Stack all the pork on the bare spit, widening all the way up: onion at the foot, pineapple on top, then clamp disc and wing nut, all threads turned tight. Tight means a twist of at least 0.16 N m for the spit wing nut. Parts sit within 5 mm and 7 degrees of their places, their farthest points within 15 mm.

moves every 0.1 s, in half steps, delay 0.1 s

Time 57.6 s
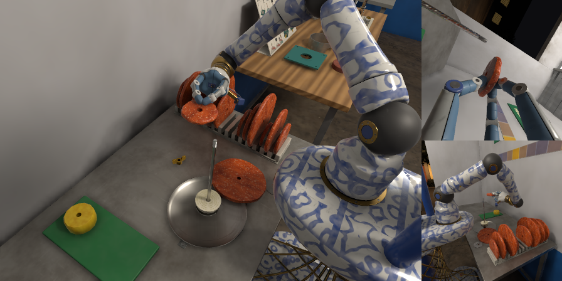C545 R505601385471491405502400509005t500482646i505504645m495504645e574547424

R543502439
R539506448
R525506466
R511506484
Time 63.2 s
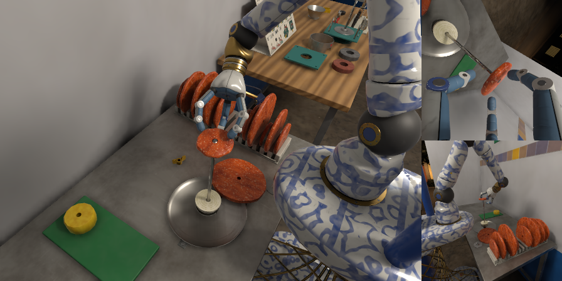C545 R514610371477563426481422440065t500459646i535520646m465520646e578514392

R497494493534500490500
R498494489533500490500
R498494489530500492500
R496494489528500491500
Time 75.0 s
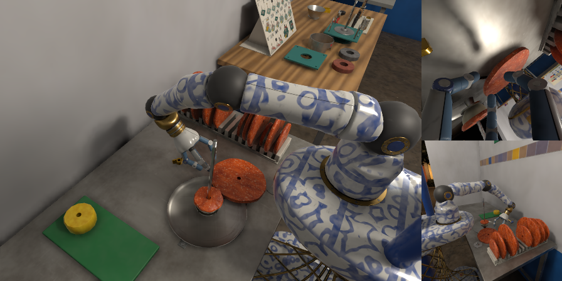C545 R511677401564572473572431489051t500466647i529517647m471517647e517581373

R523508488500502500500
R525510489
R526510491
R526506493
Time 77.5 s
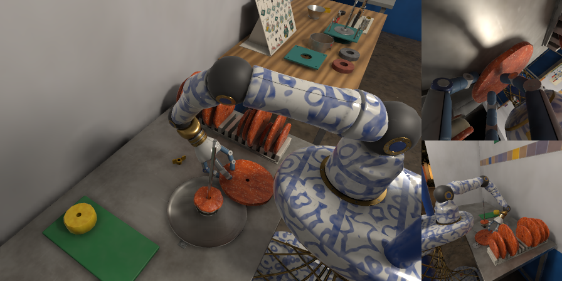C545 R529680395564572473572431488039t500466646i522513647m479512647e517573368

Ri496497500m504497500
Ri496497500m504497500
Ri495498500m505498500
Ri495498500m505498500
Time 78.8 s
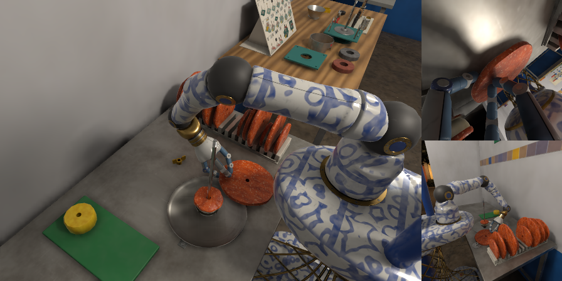C545 R529680395564572473572431488019t500465647i508505648m494504647e517573368

Rt500524491i473483477m527484477
Rt500526489i473483475m528483474
Rt500526489i473483476m528483475
hold
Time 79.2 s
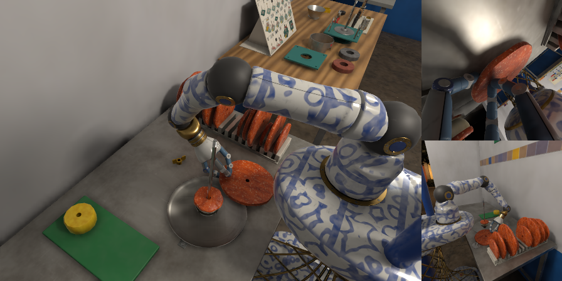C545 R529680395565571472571431489014t500467646i505504645m495503646e517573368

Rt500525490
hold
R500502500501500504500
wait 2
R500500500
R500494500
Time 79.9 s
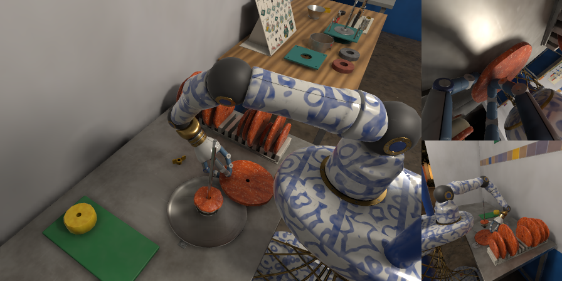C545 R529680395565571472571430489013t500468646i505504645m495503646e517574368

R500486500
R500476498
R502466498
R502462500
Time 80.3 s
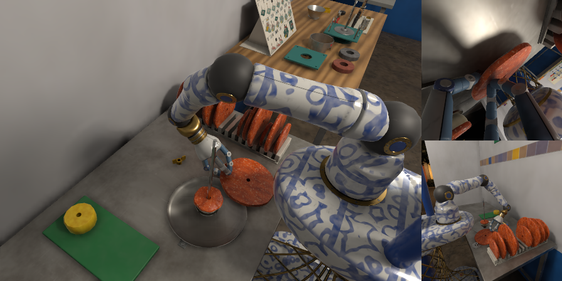C545 R529676395565571473571431489011t500470646i505503645m495502646e517571367

R502460500
R504462499
R504462499t500520491
R506462499t500520491i473485477m529486476
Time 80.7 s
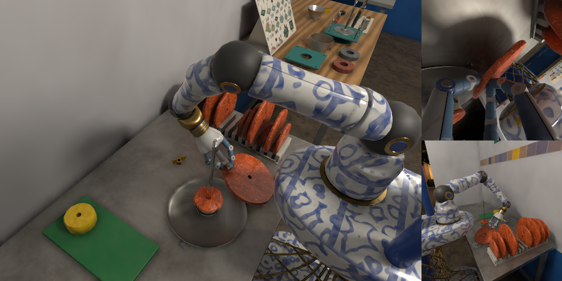C545 R530668395564571473572431488008t500473645i505501645m495500645e519564365

R506460499
R509462498
R509462498i472487477
R511462498m529487476
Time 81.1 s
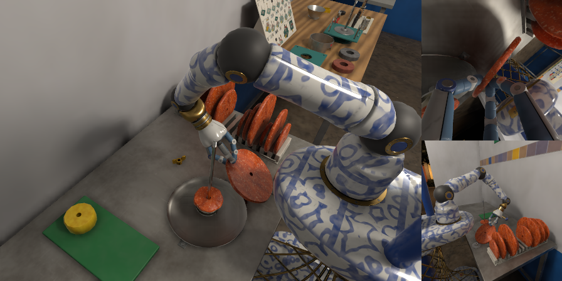C545 R531660394564572473572432488007t500475644i505500645m496499645e521557364

R511462496
R511462496
R511462498t500517493i471487477
R510470500
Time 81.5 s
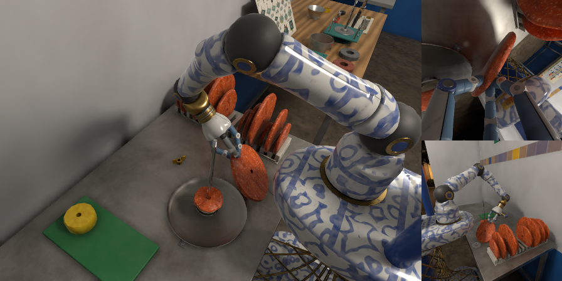C545 R534653393564572473572432488006t500477643i505500645m496499645e523550362

R506478499i471487476m530487475
R502488498m530486475
hold
R500498500
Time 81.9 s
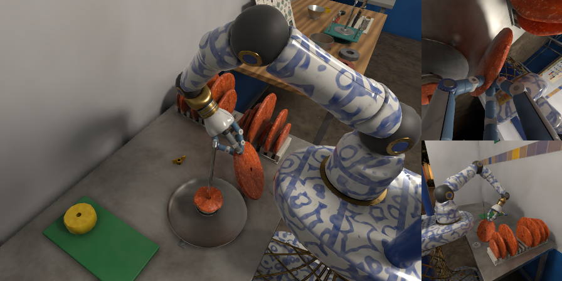C545 R535649393564572473572432488005t500478643i505500646m496499646e525546361

Rm530486474
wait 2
R498494502502500500500
R495488505503502505500
R492482509506506509500
R490476510507508514500
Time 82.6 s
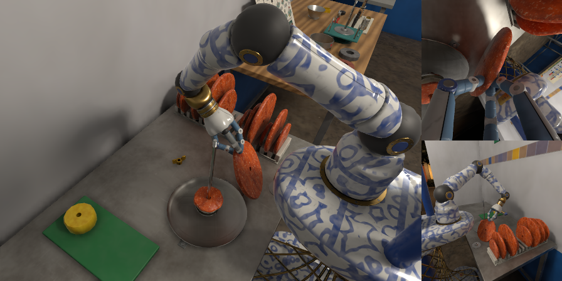C545 R534648393563573473573433487005t500478643i506500646m496499646e526545360

R486474511509508516500
R483472513513510519500
R483472513513510519500i470486475
R485472513513510519500
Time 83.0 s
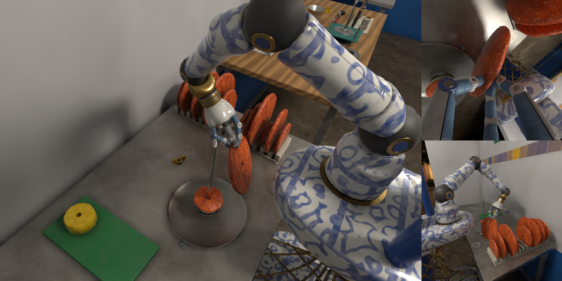C545 R531644396552582475579443478005t500478643i506500646m496499646e530538360

R486476511513510519500
R486480511513510519500
R488484510513510519500
R488486510513510519500
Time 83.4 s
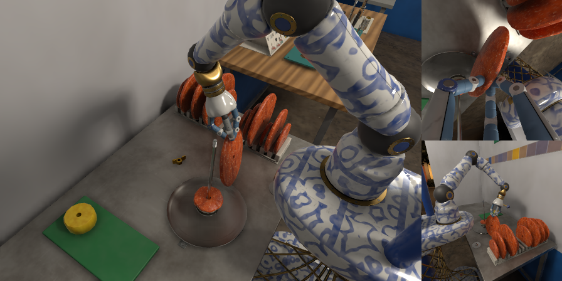C545 R528639399538590480584457467005t500478643i506500646m496499646e536530358

R488488508513510519500
R488490508513510519500
R486492507512510521500
R486494507512510521500t500516493
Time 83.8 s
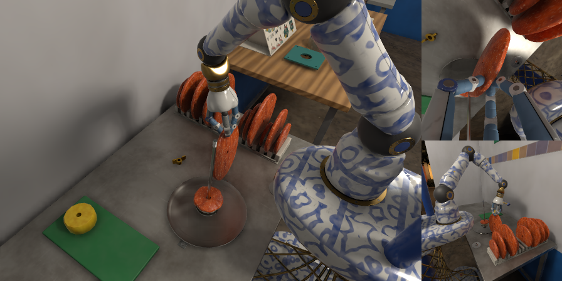C545 R525638401524596486586472457005t500478643i505500646m496499646e542524356

R489496506515510519500
R489498506513510519500
R489498506513510519500
R491498506511508516500t500517492
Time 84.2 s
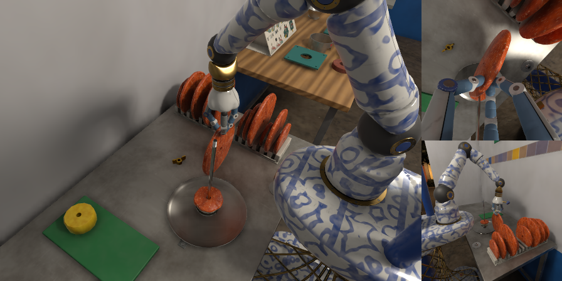C545 R522637402509599494586489449005t500478643i505500646m496499646e547520355

R493500503508506512500
R496500501505502507500
hold
hold
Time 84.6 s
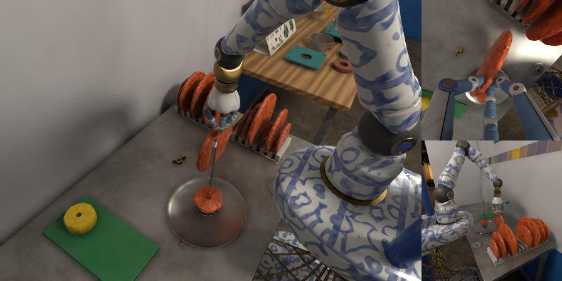C545 R520638403500600500584500445005t500477644i505500646m496499646e550518354

hold
hold
hold
R500490500
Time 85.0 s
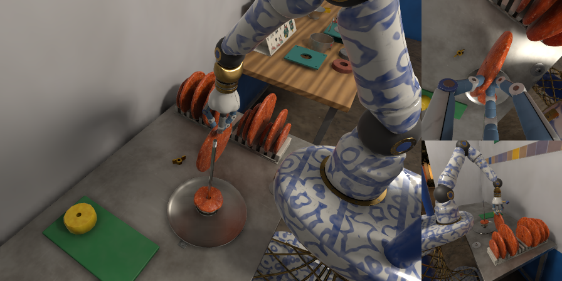C545 R520638403500600500584500445005t500477644i505500646m496499646e550518354

R500482502
R501470504
R505458507
R506446509
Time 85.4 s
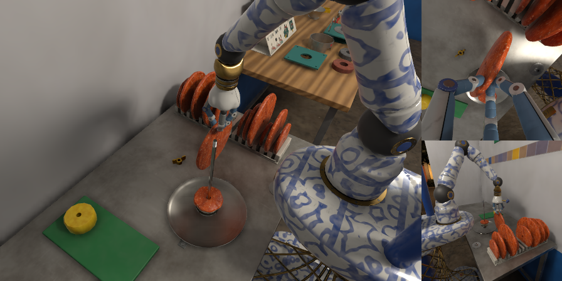C545 R520635404500600500584500445005t500477644i505500646m496499646e552516353

R506440513
R510446522
R514456533
R521470549500502498500
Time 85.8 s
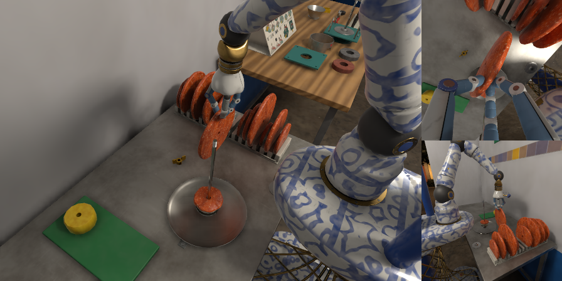C545 R521624407500600500584500446005t500477644i505500646m496499646e558512353

R525482560498502498500
R529492569498500498500
R532496576498500498500
R534498576498500498500
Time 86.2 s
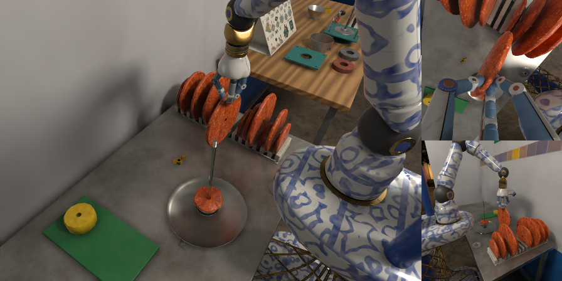C545 R527620418501600499583498445005t500477644i505500646m496499646e558513358

R534498578
R534498578500500498500
R532498576501500496500
R532498576
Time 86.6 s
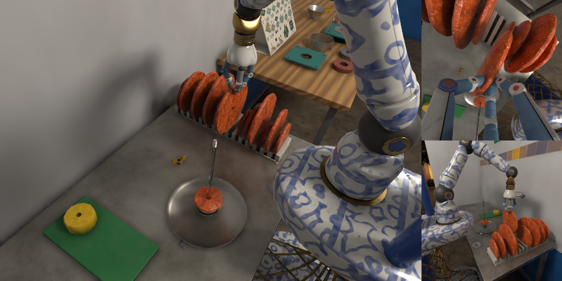C545 R534620434503600497583496445005t500477644i505500646m496499646e553517368

R532498574498500498500
R532498567m531486474
R526498556500500498500
R519496540
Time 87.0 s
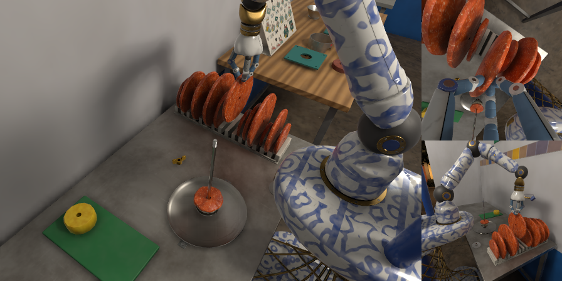C545 R541620450505600496583494445005t500477644i505500646m496499646e551522379

R511496525i469486474
R504498511500500500500m531486473
hold
R500498500
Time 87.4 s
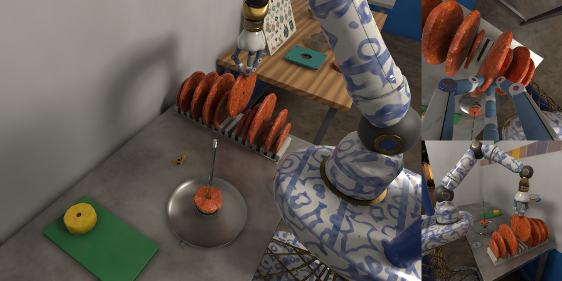C545 R543620456506600496583493445005t500477644i505499646m496499646e550525384

hold
hold
hold
R498504498
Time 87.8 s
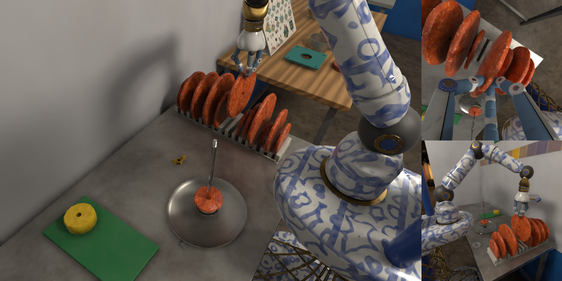C545 R543620456506600496583493445005t500477644i505499646m496499646e550525384

R499512496498498498500
R499522496497496495500
R497528495497496493500
R497532493497496493500
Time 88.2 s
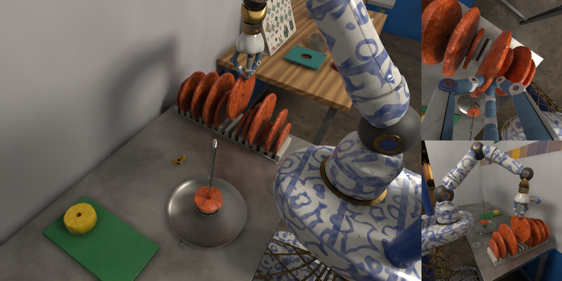C545 R543623455507600495584491446005t500477644i505499646m496499646e549526385

R498532491497496495500
R499526494
R500520498
R500512500500500498500
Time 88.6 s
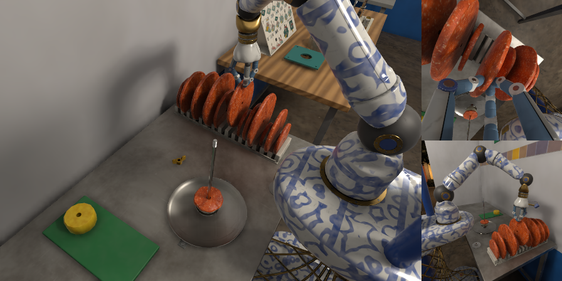C545 R543630454511599493585487449005t500477644i505499646m496499646e546530386

R500506500
R500502498500500500500
hold
R500502500
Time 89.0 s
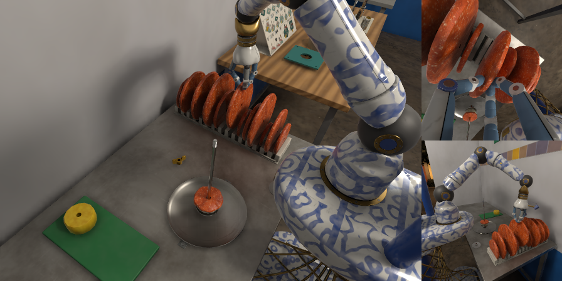C545 R543631454512599493585486449005t500477644i505499646m496499646e545531387

hold
hold
R498502502
R493502505502500502500
